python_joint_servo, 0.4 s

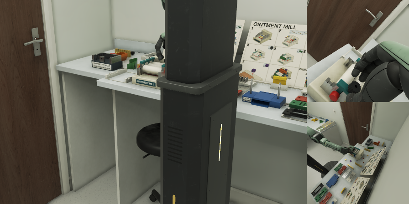R joints 79 46 36 47 -85 -96, 360 -583 131, 17 4 -99, 97 20 17, 36, tips 20 28 149, 31 83 150, 8 83 149, -14 48 79. Torso joints 826. Base. Camera -538 823 533, 53 -77 -35, -82 -57 -1
arm.servo_j([1.373, 0.795, 0.627, 0.821, -1.477, -1.681])
arm.gripper.move(0.036)
arm.move_thumb(0.020, 0.028, 0.149)
arm.move_index(0.031, 0.083, 0.150)
arm.move_middle(0.008, 0.083, 0.149)
arm.move_ring(-0.014, 0.048, 0.079)
torso.move(0.826)
base.move(0.000, 0.000, 0.000)

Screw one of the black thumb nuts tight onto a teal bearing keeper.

arm.servo_j([1.361, 0.788, 0.658, 0.775, -1.476, -1.656])
arm.gripper.move(0.024)
arm.move_thumb(0.020, 0.035, 0.149)
arm.move_index(0.031, 0.077, 0.150)
arm.move_middle(0.008, 0.076, 0.150)
